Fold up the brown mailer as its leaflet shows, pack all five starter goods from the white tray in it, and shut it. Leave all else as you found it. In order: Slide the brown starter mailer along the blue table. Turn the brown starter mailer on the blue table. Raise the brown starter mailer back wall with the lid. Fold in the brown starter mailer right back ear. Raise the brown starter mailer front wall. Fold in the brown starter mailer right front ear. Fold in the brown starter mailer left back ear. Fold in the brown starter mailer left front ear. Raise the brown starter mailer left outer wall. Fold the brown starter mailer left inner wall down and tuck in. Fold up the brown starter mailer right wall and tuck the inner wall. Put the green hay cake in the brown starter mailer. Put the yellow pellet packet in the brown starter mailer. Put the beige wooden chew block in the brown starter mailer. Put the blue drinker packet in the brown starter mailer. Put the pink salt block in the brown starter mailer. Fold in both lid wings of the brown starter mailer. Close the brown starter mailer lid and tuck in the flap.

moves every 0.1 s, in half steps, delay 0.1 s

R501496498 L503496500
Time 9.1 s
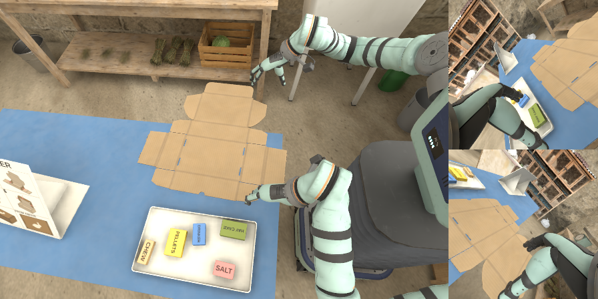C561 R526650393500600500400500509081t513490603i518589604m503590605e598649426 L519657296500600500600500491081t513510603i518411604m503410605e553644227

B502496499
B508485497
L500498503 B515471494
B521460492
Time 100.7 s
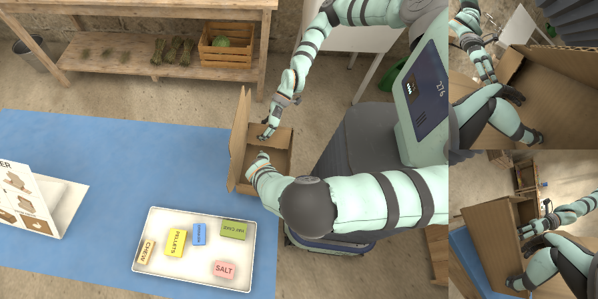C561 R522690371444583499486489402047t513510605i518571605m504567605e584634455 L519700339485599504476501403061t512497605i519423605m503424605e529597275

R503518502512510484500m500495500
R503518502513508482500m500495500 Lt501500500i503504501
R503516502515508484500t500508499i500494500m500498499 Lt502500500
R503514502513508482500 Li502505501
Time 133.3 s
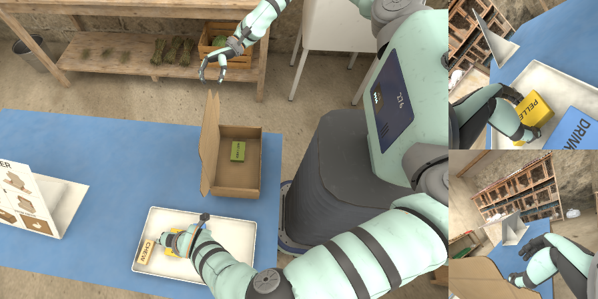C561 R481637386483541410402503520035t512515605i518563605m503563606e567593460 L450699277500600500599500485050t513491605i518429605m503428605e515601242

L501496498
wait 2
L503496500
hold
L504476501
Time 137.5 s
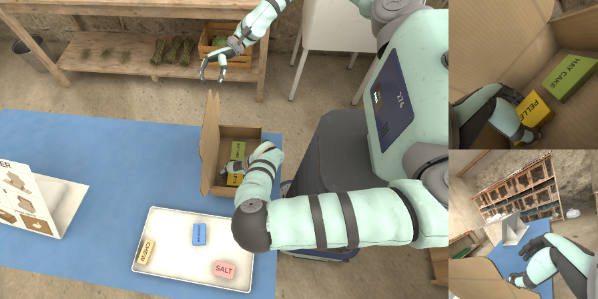C561 R481637386483541410402503520035t512515605i518563605m503563606e567594460 L497698333500600500600500490055t513494605i518426605m503426606e509610271

L501420488t500505500i500497500m500497500
L499412467i500498500e494428461
L498422439500502500500e504428438
L496450405500504500500e518444406
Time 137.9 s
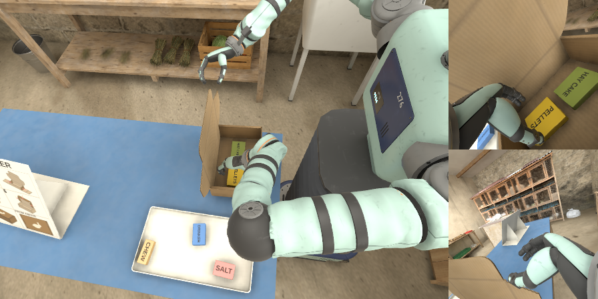C561 R481637387483541410402503520035t512515605i518563605m503563606e567594460 L497682328500600501599500490064t513499605i518423606m503422606e508596261

L492474380500506500500
L489488370498506499500
L484490371498506499500e558466389
L470494383500506500500e559464407
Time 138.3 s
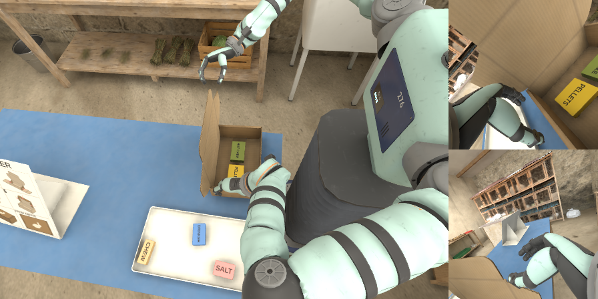C561 R481637386483541410402503520035t512515605i518563605m503563606e567594460 L495677302500600500599500485064t513499605i518423606m503422606e518588235

L452496400500506500500
L420502426
L394510449500504500500
L381514459500504500500e476496532
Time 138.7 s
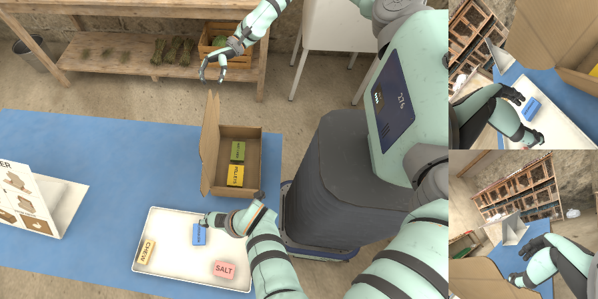C561 R481637386483541410402503520035t512515605i518563605m503563606e567594460 L480678283500600501598500481064t513499605i518423606m503422606e525585227

L379514462499504502500e465498547
L379512462499502502500e459506559
L386514465500502500500e457514568
L415502477e466510559
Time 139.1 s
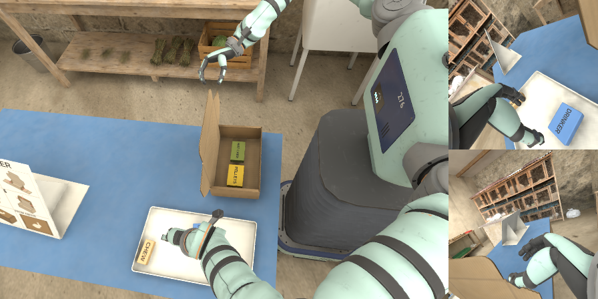C561 R481638386483541410402503520035t512515605i518563605m503563606e567593460 L454682274501600501598499479064t513499605i518423606m503422606e516585239

L450502487e477512545
L466504489499500502500e478508546
L466502492e477504561
L461502496499500504500
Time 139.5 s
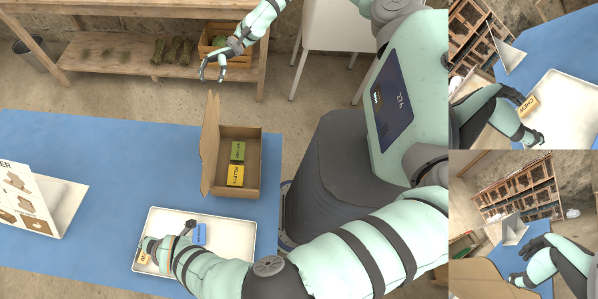C561 R481637386483541410402503520035t512515605i518563605m503563606e567593460 L442683270501600501597499478064t513499605i518423606m503422606e512586249

L460496493499500504500e512564464
L471498489498502499500
L486492475
hold
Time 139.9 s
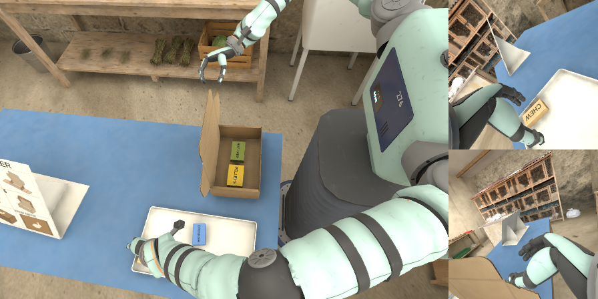C561 R481637387483541410402503520035t512515605i518563605m503563606e568593460 L434684269500600500597500477064t513499605i518423606m503422606e513596244

hold
hold
L503498502
hold
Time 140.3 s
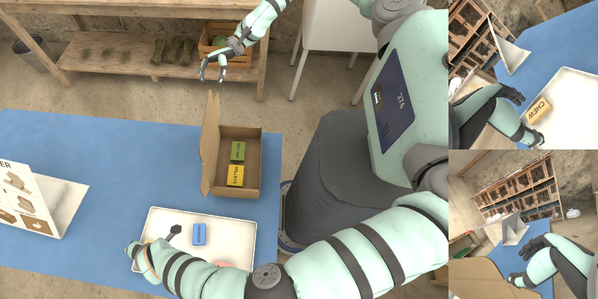C561 R481637386483541410402503520035t512515605i518563605m503563606e567593460 L434684268500600500597500477064t513499605i518423606m503422606e514597244

L488514503t500496500i500504500m500505500
L463538510499502502500e492586531
L464550508502502501500t500496500i500504500e493600540
L482550504t500496500i500504500m500505500
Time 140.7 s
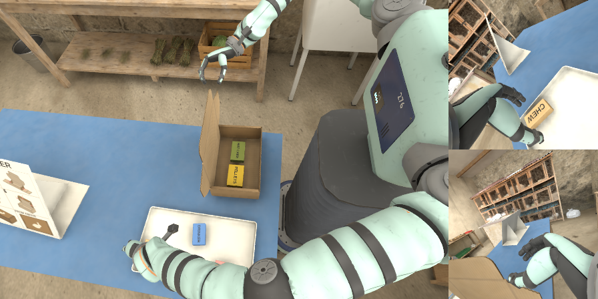C561 R481638386483541410402503520035t512515605i518563605m503563606e567594460 L429690270500600500597500476057t513496605i518426605m503426606e513610249

L503530500t500496500i500504500
L524512495499500502500t500499500i500501500m500501500
L528502493t500494500i500503500m500502499
L522504494t499500500i500501500m500501500
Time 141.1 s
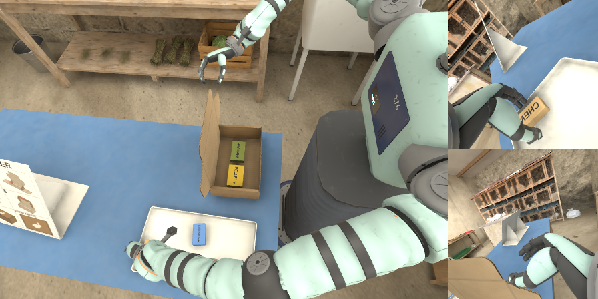C561 R481637386483541410402503520035t512515605i518563605m503563606e567593461 L430696269500600500597500476051t513493605i518429605m503430606e513612248

L514508498t500496500i500503500m500502500
L508512499t500501500i500500499m500499500
L506510499i500500499m500499500
Lt500501500i500499500m500499500
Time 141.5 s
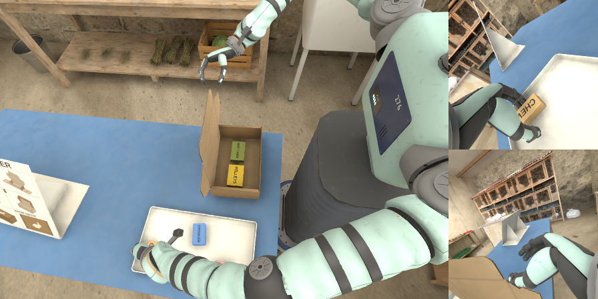C561 R481637386483541410402503520035t512515605i518563605m503563606e567593460 L432699269500600500597500476047t513490605i518431605m503431605e514613248

L504496501
hold
hold
hold
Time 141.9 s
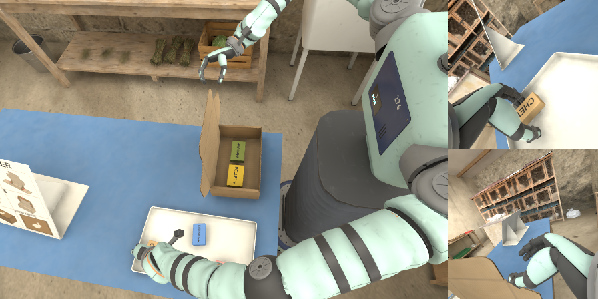C561 R481637386483541410402503520035t512515605i518563605m503563606e567593460 L432699269500600500597500476048t513491605i518430605m503430605e514613248

hold
L505496504
hold
hold
Li500501500m500501500
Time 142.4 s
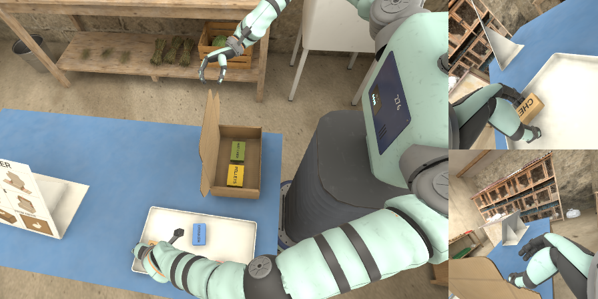C561 R481637386483541410402503520035t512515605i518563605m503563606e567593460 L432699269500600500597500476048t513491605i518430605m503430605e513613248

Lt500494500i500506500m500506500
Lt500489500i500512500m500512500
Lt500488500i500511500m500511500
Lt500497500i500502500m500501500
Lt500492498i500505499m500503499
